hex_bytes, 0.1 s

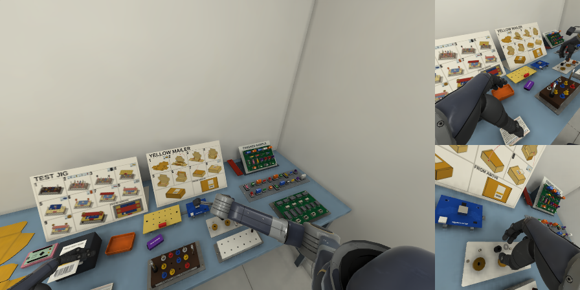R 21 646 426, 0 100 0, 16 0 99, 27, tips 14 26 125, 24 68 125, 7 68 125, -10 40 66, -22 39 60. L -415 568 161, 53 83 19, 6 19 -98, 96, tips 15 12 123, 21 -106 124, 4 -106 125, -13 -107 122, -28 -104 102. Base. Camera 715, 0 53 85, 100 0 0

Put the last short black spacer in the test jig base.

7F381685E7F180680AB68800800800800800800800800800800800800800800800800800800800800800000800800800800800800800800800800800800800800800800800800
